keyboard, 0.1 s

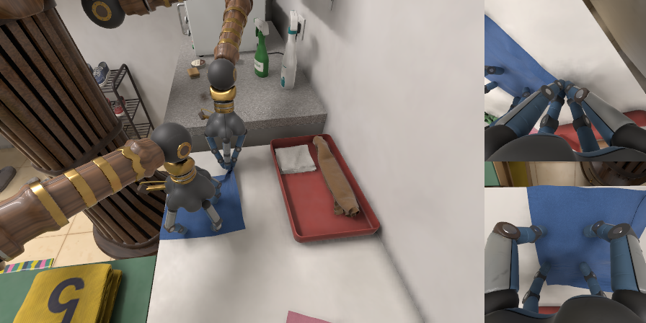R -157 580 331, 0 100 0, 64 0 77, 101, tips 0 -60 178, 60 0 179, 0 60 179, -60 0 179. L -78 560 514, -2 95 -30, -10 30 95, 0, tips 0 8 183, 11 0 183, 2 -9 183, -12 2 184. Base. Camera 1419, -4 74 68, 100 5 0

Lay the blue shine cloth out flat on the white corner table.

R> z2
